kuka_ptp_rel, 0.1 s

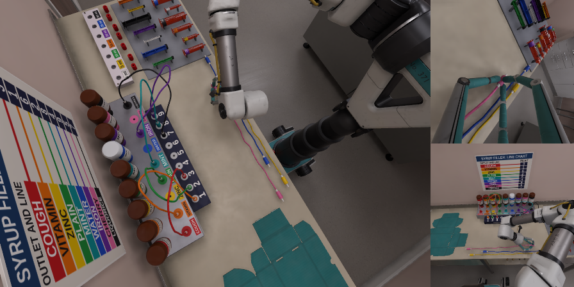R joints 102 46 -132 119 -113 100 45, 367 -389 32, 1 -71 -71, -86 -37 35, 9, tips 0 -11 198, 6 3 198, -11 9 199. Torso joints 393. Base. Camera 624 -16 784, -18 -20 -96, -88 48 7

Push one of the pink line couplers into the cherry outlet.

PTP_REL {A1 0.39, A2 0.18, A3 0.17, A4 0.37, A5 0.28, A6 0.35, A7 -0.09}
GRIP(0.0)
